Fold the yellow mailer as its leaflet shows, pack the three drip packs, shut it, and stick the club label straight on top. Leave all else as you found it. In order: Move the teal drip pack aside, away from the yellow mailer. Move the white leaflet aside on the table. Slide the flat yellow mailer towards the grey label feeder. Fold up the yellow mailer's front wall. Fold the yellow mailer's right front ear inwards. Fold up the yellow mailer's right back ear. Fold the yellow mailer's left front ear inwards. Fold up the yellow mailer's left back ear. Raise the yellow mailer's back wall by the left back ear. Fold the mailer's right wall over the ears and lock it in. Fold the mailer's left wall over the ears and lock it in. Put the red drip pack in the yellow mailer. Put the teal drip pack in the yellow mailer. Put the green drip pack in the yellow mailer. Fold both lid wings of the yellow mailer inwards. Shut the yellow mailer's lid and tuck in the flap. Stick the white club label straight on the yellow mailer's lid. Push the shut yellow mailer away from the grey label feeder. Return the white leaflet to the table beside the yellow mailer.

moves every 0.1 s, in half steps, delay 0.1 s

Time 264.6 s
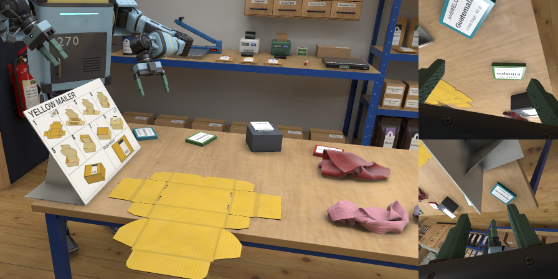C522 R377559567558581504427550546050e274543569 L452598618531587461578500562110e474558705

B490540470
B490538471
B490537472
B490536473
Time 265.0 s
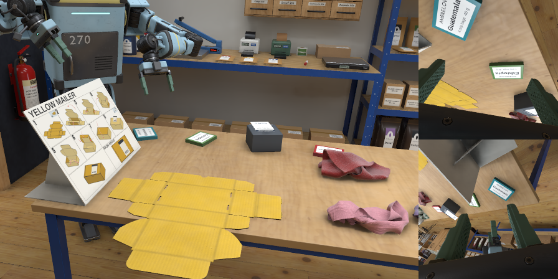C522 R377559577558581499430550551050e274543585 L455598622528587458583500556110e483558707

B490535474
B491534474
B492532476
B492530477
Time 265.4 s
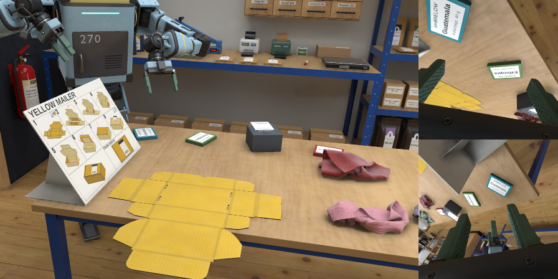C522 R377559589558581494435550557050e275543608 L459598626524587456588500548110e495558709

B492528478
B493526480
L498500499 B493525481
B494522483
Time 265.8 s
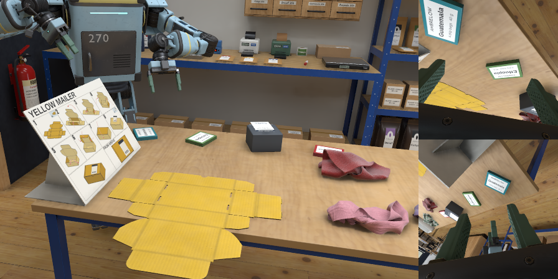C522 R378559597557581491439550561050e277543622 L462598629521587455590500543110e503558709

B494520485
B495517487
B496514489
B497512491
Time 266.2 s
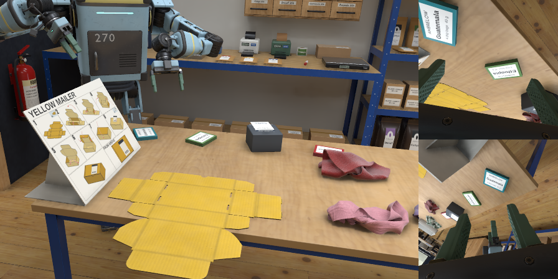C522 R378559602557581488442550564050e279543631 L464598631519587454592500539110e509558709

B497510493
B498507495
B499504497
hold
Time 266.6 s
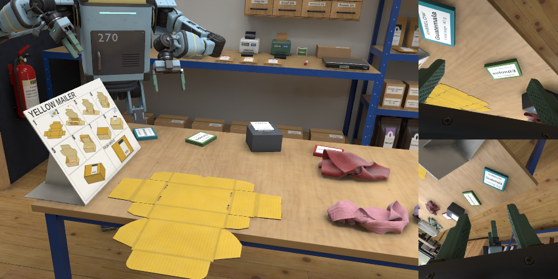C522 R379559604557581487443550565050e280543635 L465598631519587453593500538110e511558709

B501501499
B502503498
B504506497
B506509496
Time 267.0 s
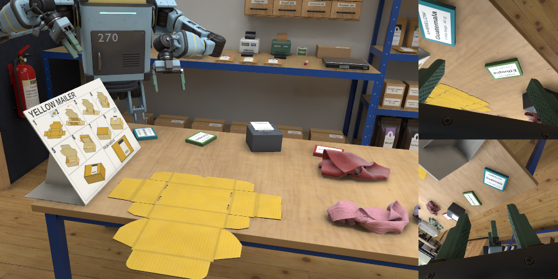C522 R379559604557581487443550565050e281543635 L466598630519587453593500537110e512558708

B507511495
B508513494
B510515492
B511517491
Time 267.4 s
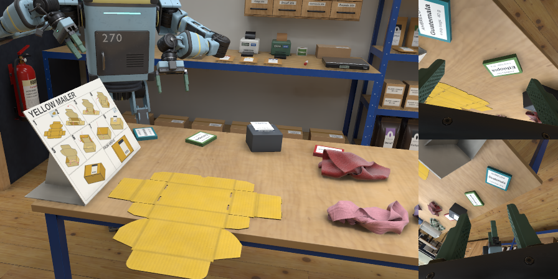C522 R384559602557581486444550566050e286543636 L470598628518587453594500535110e518558704

B512519490
B514521490
B515523489
B517525487
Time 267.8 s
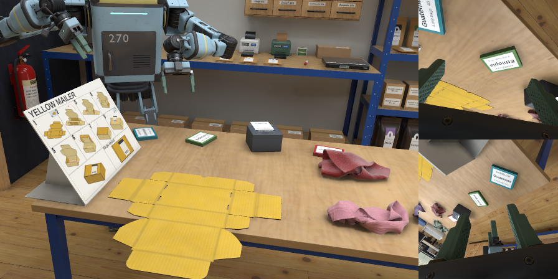C522 R390559600556581484446550568050e294543637 L477598623516587453595500532110e528558698

B518526486
B519527486
B520529485
B521532484
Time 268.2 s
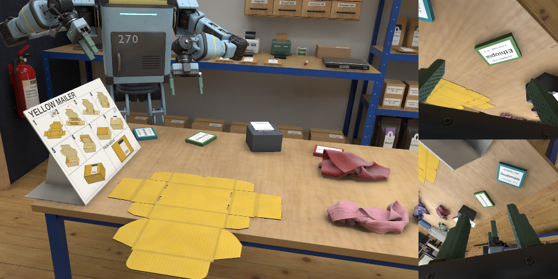C522 R398559597555581482449550570050e304543638 L487598616514587452596500528110e540558688

B521533483
B522534483
B523534483
B525536482
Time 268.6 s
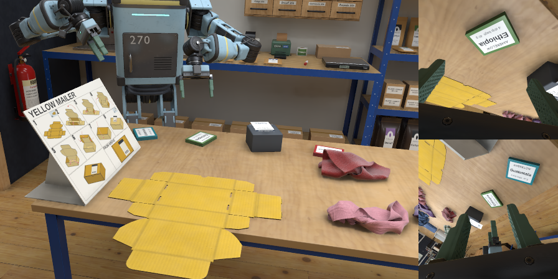C522 R409559593554581479453550573050e316543638 L498598607512587451597500523110e555558677

B525537481
B526538480
B526539480
B526539480
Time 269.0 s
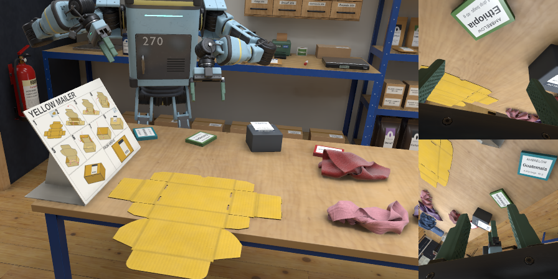C522 R420559587553581476457550575050e330543638 L510598596509587451598500517110e571558662

B526539480
B527539480
B527539480
B528541479
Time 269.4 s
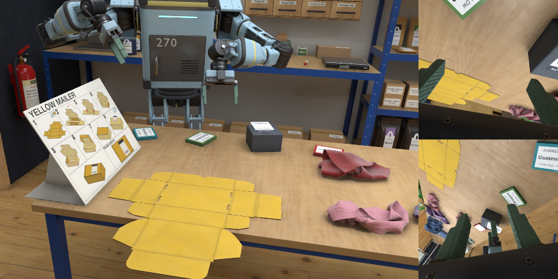C522 R431559580551581473462550578050e344543637 L521598584506587450599500511110e586558646

B527540480
B527540480
B526539480
B526539480
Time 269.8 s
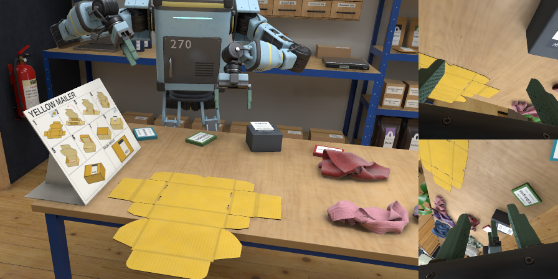C522 R442559573550581469467550580050e359543635 L532598571502587450600500505110e601558629

B526538480
B526537481
B525536482
B524536482
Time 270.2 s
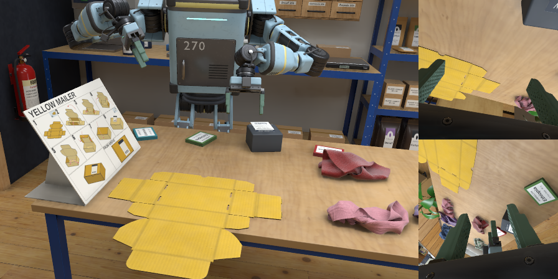C522 R451559566548581467471550582050e369543633 L541598559500587450600500500110e611558616

B523535482
B523534482
B522533483
B521531484
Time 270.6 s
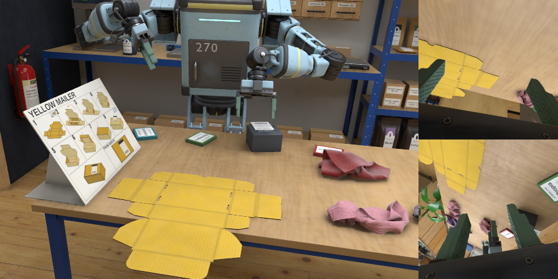C522 R460559558546581464476550583050e385543629 L550598546497587450600500494110e625558596

B519529485
B519528486
B518527487
B517525488
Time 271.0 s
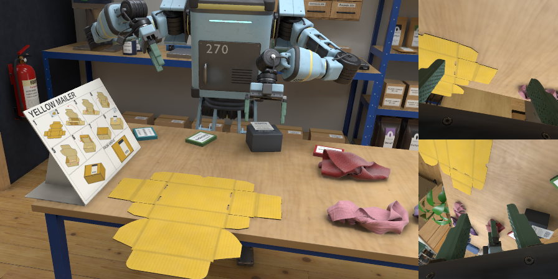C522 R467559552544581462480550584050e395543626 L556598535495587450599500490110e633558583

B515523488
B513521489
B512519490
B511516492
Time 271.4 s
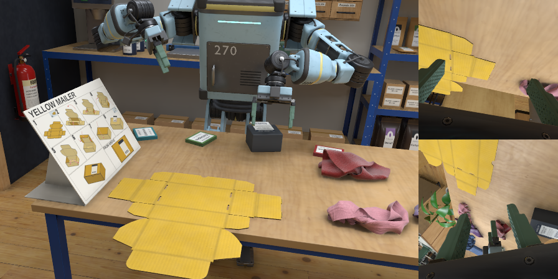C522 R472559547543581461482550585050e402543623 L560598528493587450599500486110e639558572

B510514493
B509512494
B507511494
B505508496
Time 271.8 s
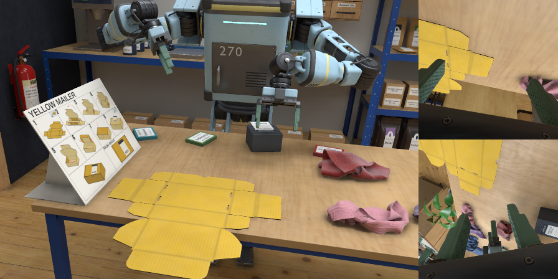C522 R475559543542581460484550585050e407543621 L563598522492587451599500484110e642558566

B504506497
B502504498
hold
hold
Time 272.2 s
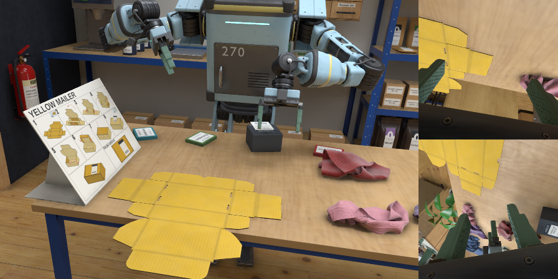C522 R476559543542581460485550585050e408543621 L564598521492587451599500484110e643558564

hold
hold
hold
hold
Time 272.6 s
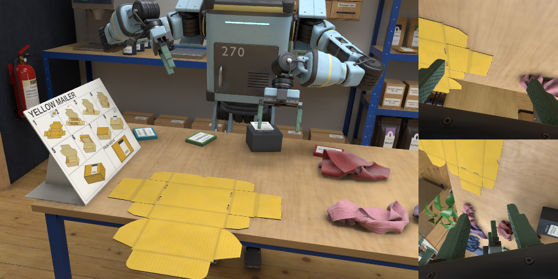C522 R476559543542581460485550585050e408543621 L564598521492587451599500484110e643558564

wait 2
B504501500
B516505499
B529509497
B536512496
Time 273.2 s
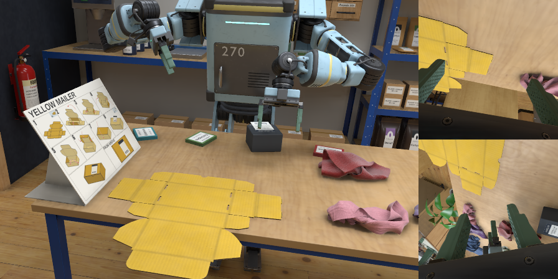C522 R476558540542581459485551585050e409543615 L564597518492586450599500483110e644558557

B532511497
B519506499
hold
hold
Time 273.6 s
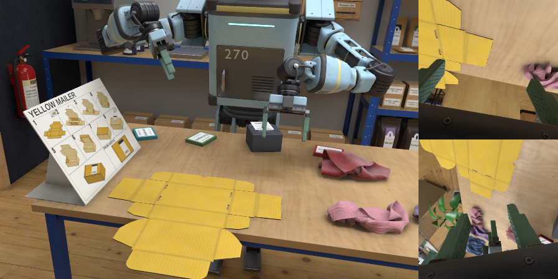C522 R478559526541582460485550586050e410543606 L565598503491587451599500483110e645558546

hold
hold
hold
hold
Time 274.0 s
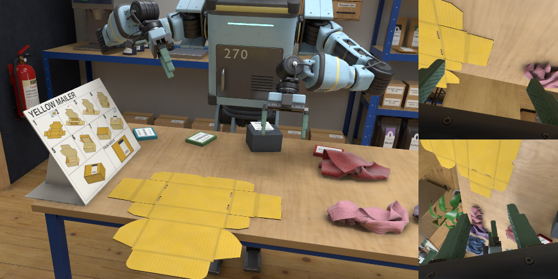C522 R477559528541581459486550585050e410543606 L565598505491587451599500483110e645558547

hold
hold
hold
R502506494501504498540
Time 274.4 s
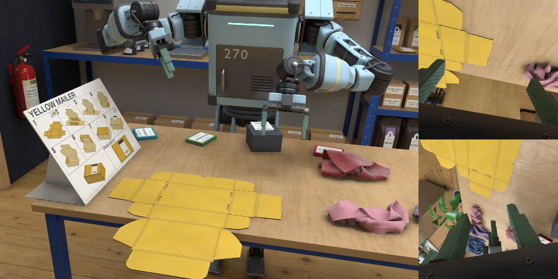C522 R477559528541581459485550585050e410543606 L565598506491587451599500483110e645558547

R507534475505528491540
R514564456511554483540
R517578447512566479532
R516580444510570478500
